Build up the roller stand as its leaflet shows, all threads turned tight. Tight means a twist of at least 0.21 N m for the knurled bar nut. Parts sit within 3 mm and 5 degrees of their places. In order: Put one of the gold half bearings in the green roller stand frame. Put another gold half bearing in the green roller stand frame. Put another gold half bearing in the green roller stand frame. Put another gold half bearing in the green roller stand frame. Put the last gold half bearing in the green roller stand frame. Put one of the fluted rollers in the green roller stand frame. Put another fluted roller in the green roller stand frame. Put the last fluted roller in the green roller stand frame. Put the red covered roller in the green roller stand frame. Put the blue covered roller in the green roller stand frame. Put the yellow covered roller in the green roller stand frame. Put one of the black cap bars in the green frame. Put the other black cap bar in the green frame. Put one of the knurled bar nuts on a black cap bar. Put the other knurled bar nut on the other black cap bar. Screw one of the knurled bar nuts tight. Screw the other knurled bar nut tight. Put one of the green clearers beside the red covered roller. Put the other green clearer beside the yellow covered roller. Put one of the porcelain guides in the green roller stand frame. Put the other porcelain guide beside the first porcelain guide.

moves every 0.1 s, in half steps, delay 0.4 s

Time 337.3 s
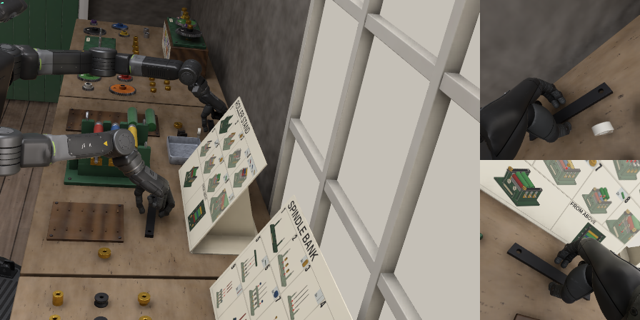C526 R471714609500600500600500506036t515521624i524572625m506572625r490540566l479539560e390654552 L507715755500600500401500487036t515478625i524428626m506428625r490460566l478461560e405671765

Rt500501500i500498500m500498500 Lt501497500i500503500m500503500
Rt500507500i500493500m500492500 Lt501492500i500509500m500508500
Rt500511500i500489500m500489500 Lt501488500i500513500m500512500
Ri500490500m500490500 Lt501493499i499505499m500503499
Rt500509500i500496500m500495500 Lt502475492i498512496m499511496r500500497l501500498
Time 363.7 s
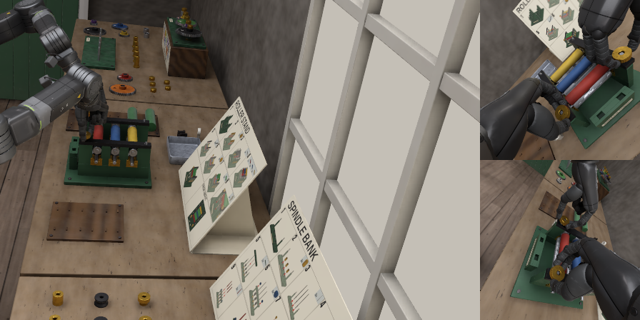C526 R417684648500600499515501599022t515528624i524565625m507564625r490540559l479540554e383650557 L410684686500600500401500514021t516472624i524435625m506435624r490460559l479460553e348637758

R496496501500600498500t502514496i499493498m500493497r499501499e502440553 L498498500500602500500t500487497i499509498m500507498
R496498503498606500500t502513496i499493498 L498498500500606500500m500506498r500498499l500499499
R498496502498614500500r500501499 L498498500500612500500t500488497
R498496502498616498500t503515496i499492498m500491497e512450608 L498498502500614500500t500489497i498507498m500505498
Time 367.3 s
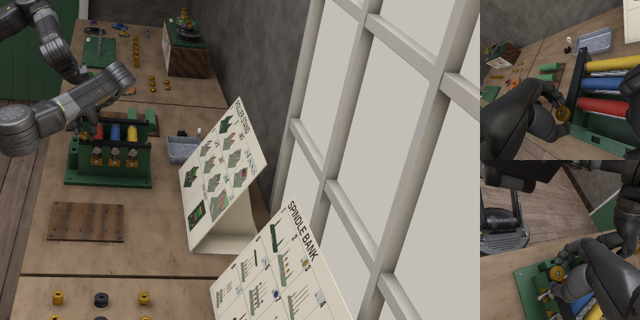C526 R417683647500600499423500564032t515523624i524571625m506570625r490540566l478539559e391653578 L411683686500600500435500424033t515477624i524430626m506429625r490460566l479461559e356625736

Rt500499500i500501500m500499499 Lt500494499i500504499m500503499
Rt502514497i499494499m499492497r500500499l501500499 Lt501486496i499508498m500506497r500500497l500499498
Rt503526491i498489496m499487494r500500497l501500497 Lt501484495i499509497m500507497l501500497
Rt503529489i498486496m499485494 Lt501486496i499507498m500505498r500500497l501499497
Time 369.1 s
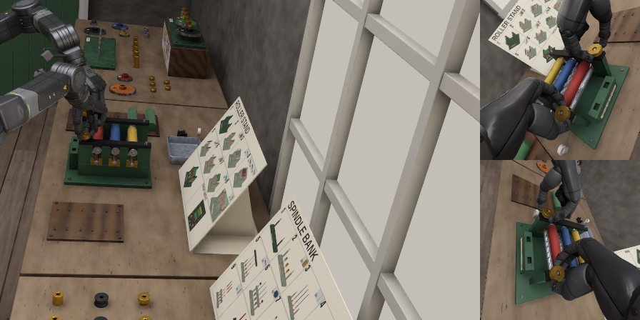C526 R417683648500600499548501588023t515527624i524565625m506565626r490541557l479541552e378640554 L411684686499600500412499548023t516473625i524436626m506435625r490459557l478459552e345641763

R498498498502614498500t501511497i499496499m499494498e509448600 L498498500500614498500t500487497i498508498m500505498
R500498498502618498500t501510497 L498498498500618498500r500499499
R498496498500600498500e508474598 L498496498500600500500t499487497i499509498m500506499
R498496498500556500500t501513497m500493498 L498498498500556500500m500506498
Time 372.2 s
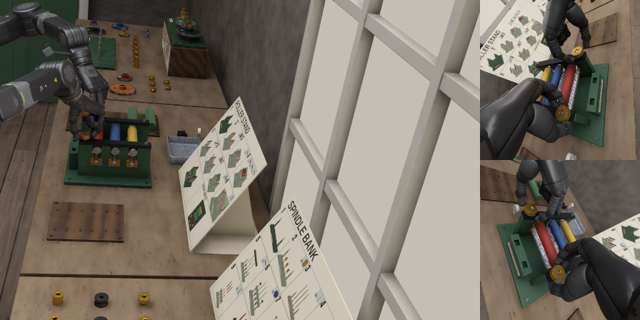C526 R417684648500600499560500580034t515522625i524570625m507571626r490541562l478540555e377637554 L411684686499600500420499560034t515477624i524428625m506429625r490458562l479461557e344642763

R498496500500386498500 L500496500500386502500
R496498501500386498500r500499501 L498498498500386502500r500501501e541456393
R496500501500414500500 L496500499502414502500
R498498502500458500500 L496496501502458500500
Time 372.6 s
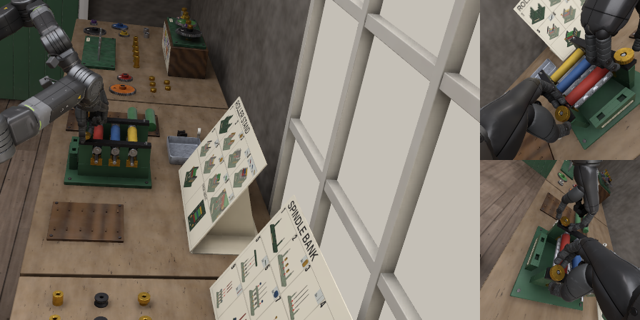C526 R417684647500600499493501600034t515522625i524570625m507571625r490541564l479539559e384651558 L411684686499600499400499493034t515477624i524429625m506429625r490458565l479461560e347631755

L496496501
R496498501
hold
hold
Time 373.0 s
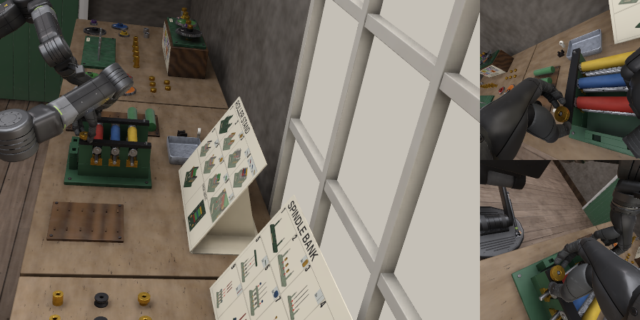C526 R417684648500600500427500568034t515522625i524570625m507571625r490540566l479539560e391655576 L411684686500600500432500427034t515477624i524429625m506429625r490459566l479461560e354622736

hold
R498500502 L498502500
hold
hold
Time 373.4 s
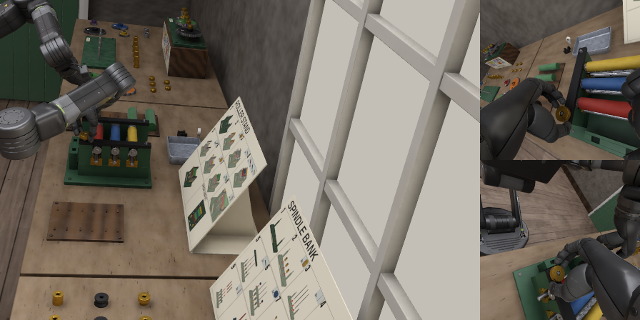C526 R417684648500600500424500565034t515522625i524570625m507571625r490540566l479539560e392654578 L411683686500600500435500424034t515477624i524429625m506429625r490460566l479461560e355622735

hold
Rt500505499i500498500m500497500 Lt500498500i500503500m500502500
Rt500506499i500496500m500496500 Lt500496500i500505500m500504500
Rt500505500i500496500m500496500 Li500505500
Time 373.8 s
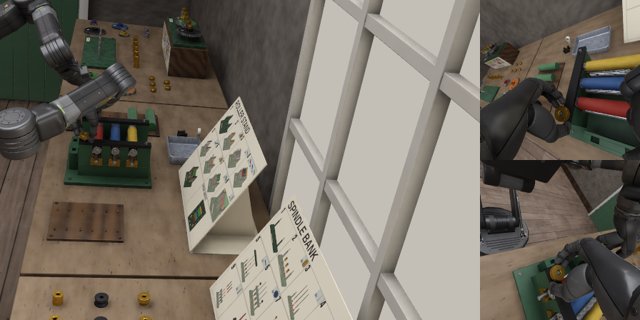C526 R417684648500600500424500565034t515522625i524570625m507571625r490540566l479539560e392655578 L411684686500600500435500424034t515477624i524429625m506429625r490460566l479461560e355622735

Rt500500501i500496500m500496500 Lt500497500i500504500m500504500
Rt501508498i499497499m499497499 Lt499500500i500501500m500499500
Rt502523492i498490497m499491496r500500497l501501498 Lt501488497i499505498m500504498r500500499l500500499
Rt503533486i498485495m499486494 Lt502475492i498512496m500511496r500500497l501500497
Rt503529489i498487496m500488495r500500497l501500497 Lt502475492
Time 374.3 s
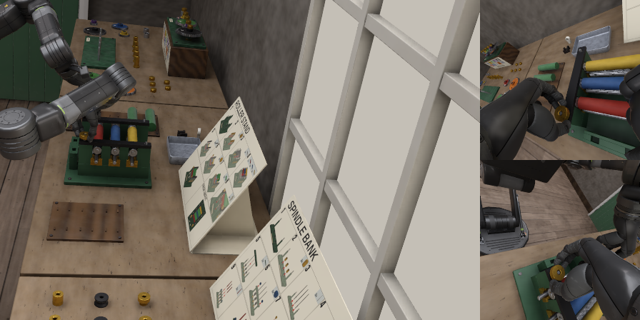C526 R417684648500600500424500565026t515526625i524567625m507567625r490540566l479539560e392655578 L411684686500600500435500424026t515475624i524434625m506433625r490460566l479461560e355622735

R496496503500510500500i498485496m500487495r500500497l500500497 L498496502500510500500i499511497r500500497l501499497
R496496503500550500500t503526491i498486496r500500497e487494454 L498496502500550500500t502478493r500500497l501500497e482506542
R498496500500592498500t503524491i498488496m499489496r500500497l500500498 L498498502498592500500t502479493i499510497m499509497r500500497l500500498
R498496500500612498500t502520493i498490497m499491497r500500497l500501498 L496498503498612498500t502478493r500500497l500500498e458534598
R498498500502616500500t502517495i498492498m500493498l500501498 L498498502498616498500
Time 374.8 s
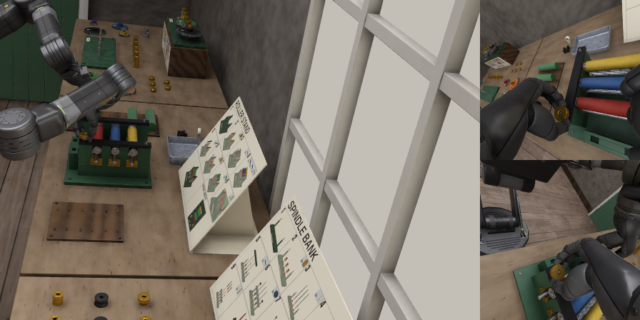C526 R417684648500600500424500565021t515530624i524566625m506566624r490540563l479539557e392655578 L411684686500600500435500424022t515472624i523436625m507434624r490460563l479461557e355622735

R498496502502608500500t501515496i499493498m500494498r500501498l500501498e459458435 L498496502500610498500r500499497l500499498
R498496502502600500500t501513496m500495498l500501498 L498498502500602498500t501481494i498509497m500507497l500499498
R498496502502596500500t501512496i499494498r499501499e471442475 L498498502498596498500t500482495i499508498
R498496500502596500500t501513496r499501499l500501499 L500498502498594498500t500483495m500507498r499499499l500499499
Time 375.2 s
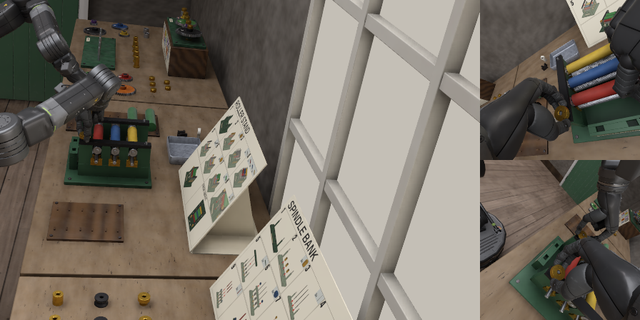C526 R417684648501600499468501595022t515529624i524566625m506565624r490540559l479540554e387653564 L411684686499600499405499468022t516472624i524436625m506435624r490460560l479461554e349625748

R498496500500594500500t501516495i499493498m500494498 L500496502498594498500l500499499e516582519
R500496502500596500500t502522493i498490497m500491497r500501499 L500496502498596498500t500484496m500506498r499499499
R500496502502598500500t503524492i498488497m500489496r500502499e501444551 L500498502498598500500t499485496i498508498r500499499
R500496500502604500500m500490496 L500498500500604500500t499486496i498508498
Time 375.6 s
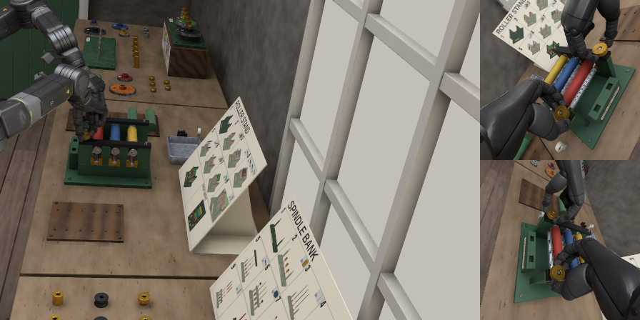C526 R417684648500600499541500591023t515528624i524566625m506565625r490541557l478541552e379643553 L410684686499600500409499541022t516472624i524436625m506435624r490459557l479460552e344636762

R500496500500610500500t503523492i499490497e511446592 L500498500498610500500t499488497i498507498m500505498
R500496502500616500500t503521493m500491497 L500498500498616500500
R500496500500614500500t503520494i499491497m500493497e504452615 L500498500498614500500t498489497i499507498r500499500
R500496500500580500500t503518495i498493498m500493498 L500498498498580500500
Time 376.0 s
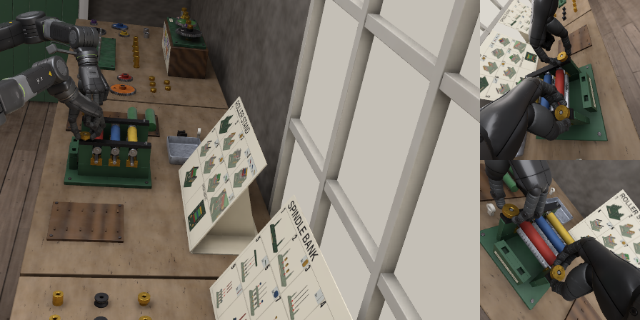C526 R417684648500600500589500545022t514528624i523565625m506565625r490542556l478542551e378632559 L411684686499600500455500589022t516472624i524435625m506435625r490458556l478458551e348650763

R500496500498536500500t503517495i498494498m500494498 Li499508498
Rt503516496i499495499 L498496498500508500500t498488497m500506498
Rt504515496m499495498 Lt499487496i499509497
Rt503513497i499495499m500496498 Lt499489497i499507498
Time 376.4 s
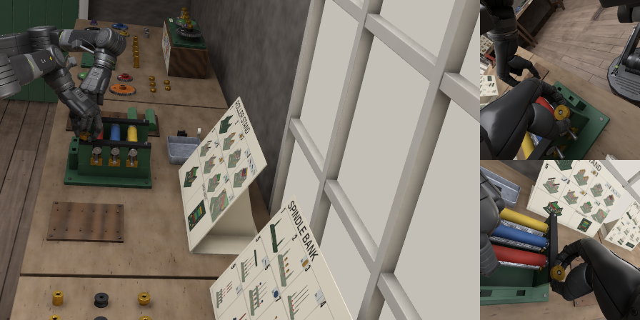C526 R417684648500600501595500468022t514528624i524564625m506565625r490543556l478542551e379622578 L411684687500600500533500595022t516472624i524434626m506434625r490457556l478458551e361656749

R498496500500498500500t501506499i499498499m500498499 L500496498502498500500t500495499i499503499m500502499
R498494500500492502500t499500500i500501500m501500500 L498496498502492500500t501500500i500499500m500499500
R498494500500458502500t500499500i500501500m500501500 L498496500502456500500t500501500i500499500m500499500
R498496500500416502500t500499500i500502500m500502500e495522420 L498496500500416500500t500502500i500498500m500498500e452492568
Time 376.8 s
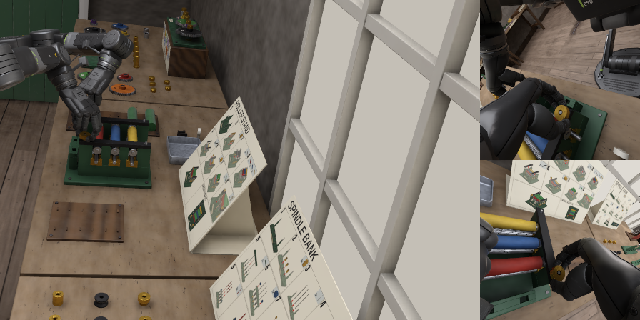C526 R417684648501600500588499453023t514527624i524565625m506565625r490543556l478542551e379620583 L411684687499600499547501588022t515472624i524435625m506434625r490457556l478458551e363656745

R496498499500392500500t500499500i500503500m500502500 L496496501500392498500t500502500i500498500m500498500
R495498497500386500500t499497500i500503500m500503500 L498496498500386498500t500503500i499498500m500497500
R497500496500390500500t499498499i500501500e491556412 L498498498498390500500i499498500e445464551
R500500498502398500500 L500498498498398500500i500499500m500500499e453444531
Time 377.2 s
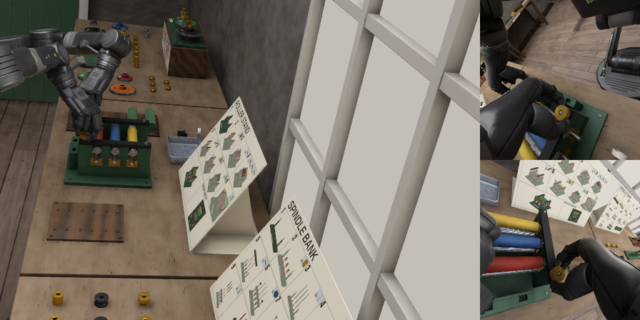C526 R417684648500600500593500464026t514525625i524566625m507566625r490543556l478542551e379620580 L411684687499600500535500594025t515473624i524433626m506433625r490457556l478458551e361656748

R500498500502404502500t501499500i500501500m500501500r500498503l501498502 L498496498500404500500i500499500m500501500r500500503l500501503
R498498500502406502500t501500500r500499503l500499503 L496496499500406500500t500501500m500500501r500502506
R500498498502408500500m500501500r500498507l500498506e524582489 L496498499500408500500m500499501r500501503l501503504
R500500498500406500500i500501500r500500504 L498498498500406500500r500502505l501501504
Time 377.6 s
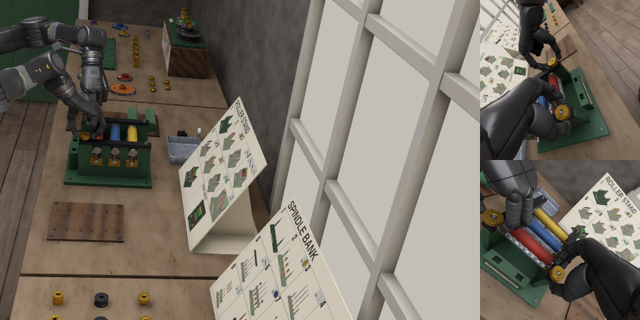C526 R417684648500600499591500541032t514523624i524569625m507569625r490543556l478542551e377629560 L411684687500600500459499591031t515476624i524430626m506429625r490457556l478458551e349651762

R500500498500402500500r500500502l500500503 L500498498500402500500r500501505l501501504e518444454
R498498500500396500500r500500502l501500502 L500498500500396500500
R498498500500390500500 L498496500500390500500l500500502
R498500500500386500500r500500502 L498498500500386500500e543456406
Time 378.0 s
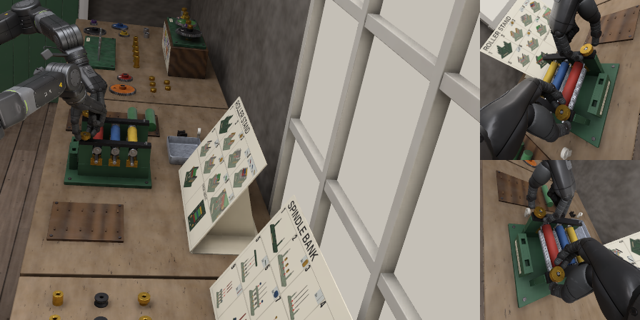C526 R417683648500600500546500589033t514522624i524570625m507570625r490541560l478540555e379642553 L410684687499600500411499546032t515477624i524429626m506429625r490458561l478460554e344639763

R498498502500386498500r500500502l500500501 L498498500500386500500e539454395
R496498503502412498500 L498496498502412500500
R496496501500458500500r500499501 L496496499502458500500
hold
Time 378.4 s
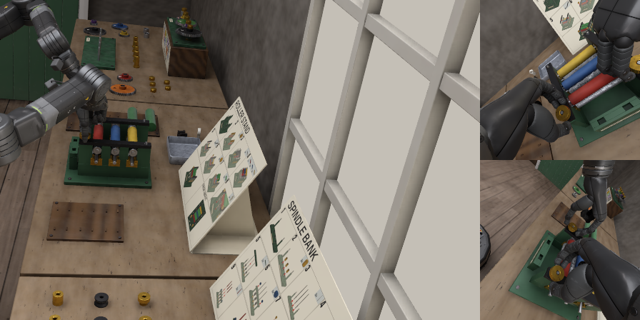C526 R417684648500600500474500596033t514523624i524571625m507571625r490541564l479539558e386653563 L411684687499600500403499474033t515477624i524429626m506429626r490459565l479461559e349628751

hold
hold
R498498500
Rt501502500i500498500m500497500 Lt500497500i500504500m500504500
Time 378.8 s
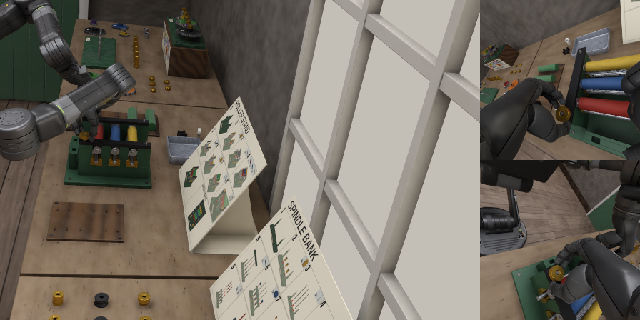C526 R417684648500600501424499565033t514523624i524571625m507571625r490541566l478539559e391655578 L411684686500600500435500424033t515477624i524429626m506429626r490459566l479461559e355622735

Rt501504500i500496500m500495500 Lt500496500i500506500m500505500
Ri500496500 Lt500496500m500505500
Rt500503500i500496500m500496500 Lt500499500i500501500m500501500
Rt500499500i500501500m500499500 Lt501487497i499507498m500505498r500500499l500500499
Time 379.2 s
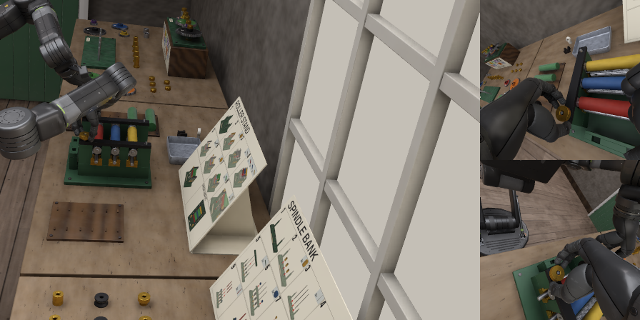C526 R417684648500600500424500565033t514523624i524571625m507571625r490540566l478539559e392654578 L411684687500600500435500424032t515477624i524429626m506429626r490459566l479461559e355622735

Rt501516496i499493498m499492497r500500499l501500499 Lt502476492i498512496m500511495r500500497l501500497
Rt503531488i498486495m499485493r500500497l501500497 Lt503473490i498514495m500512494
Rt504536485i498483494m499482492 Lt503474491i498514495m500512495r500500497l501499497
R496498501500510500500t503532487m500484493r500500497l501500497 L500496500500510500500t503480494i499512497m500509497r500500497
R496496501500552498500i498484495r500500497e487496452 L500496500498550500500t502484496i499509498m500506498l500500498e481508540
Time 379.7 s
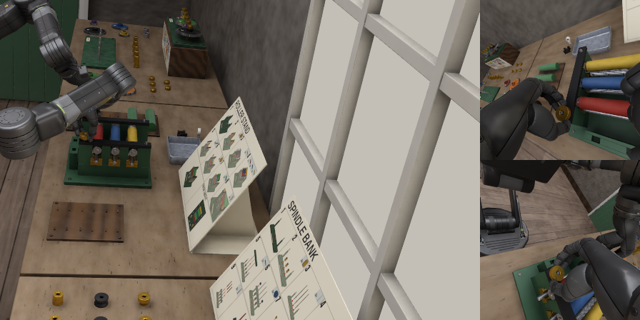C526 R417684648500600500424500565026t515525624i524567625m507566625r490540566l478539559e392654578 L410684686500600500435500424023t515473624i524435625m506435625r490459565l478461559e355622735

R498498500500592498500t503529489i498486496m499486494l500500498 L498498500498592500500t502485496i499508498r500500497l500500498
R498498500500612500500t503525491i498489497m499488495r500500497l500500498e464486405 L498496500500614500500t502485496i499507498m499505498l500500498e458536598
R498498500502616500500t503520494i498492498m499490497l500500498 L498498500500616498500t502487497i499507498r500499497l500499498
R498496500502608500500t503516495i498493498m500492497r500501497l500501498e459458435 L498498500498608498500t501488497m500505499l500499498e464552578
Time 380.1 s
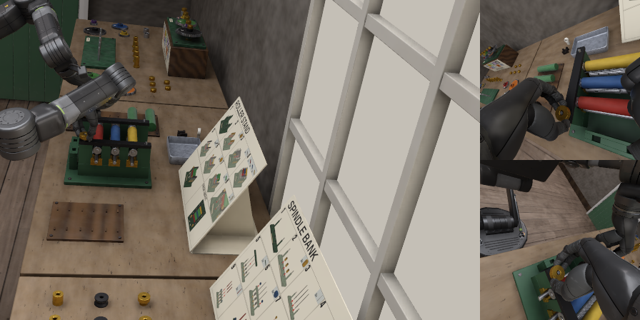C526 R417684648500600500428500570021t515528624i524564624m507565624r490540562l479539556e391654577 L411684686500600500430500429022t515473624i524435625m506436625r490459561l479460555e355622736

R498498502502602500500t503512497i499495499m500494498l500501498 L498498500498602498500
R500498502502596500500t503510498i499496499m500495498e471444477 L498496500500596500500r499499498l500499499
R498498500502594500500r499501499l500501499 L498498500500594500500
R498498500500594500500t502513497m500494498 L498498500500594498500t500489497m500504498r500499499
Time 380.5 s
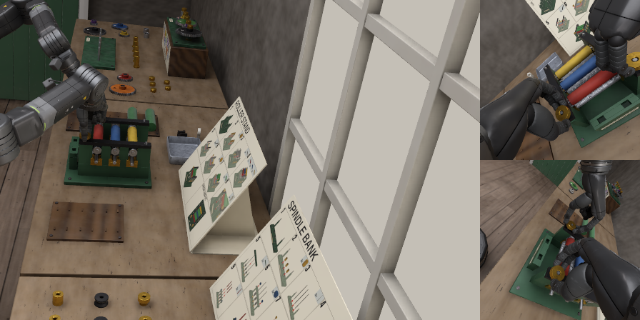C526 R417684648500600499499501600022t514528624i524565625m506565625r490540559l479539553e385651559 L411684686499600500400499499022t516473624i524435626m505436625r490459558l479460552e347629753

R498498500500594500500t502514496i499494498r500501499l500501499 L498498500500594498500t500490497i499507498
R498498500500598500500t502516495m500492497r500501499e501444551 L498498500500596500500r500499500
R498498500500604500500i499493498r500502499 L498498500500604500500t500489497i498508498m500505498
R498496500500612500500t503517495i499492498m499491497e512446593 L496496501500612498500t500485496i498510497m500506498
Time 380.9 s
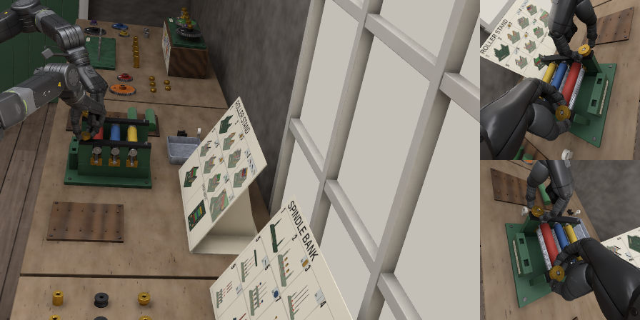C526 R417684648500600500563500578023t515527624i524565625m506565625r490541557l478541552e378640553 L411684687499600500422499563023t516473624i524435626m506435625r490458556l478459551e344639763

R500496500500616500500t503519494m499490496 L496496501500616498500t501483495i498511497m500508497
R498498500500616500500e506454615 L496498501500616500500
R498496500498582500500i498492498m500491497 L498498500500580500500
R498496500498536500500 L496496501500536500500t501484496
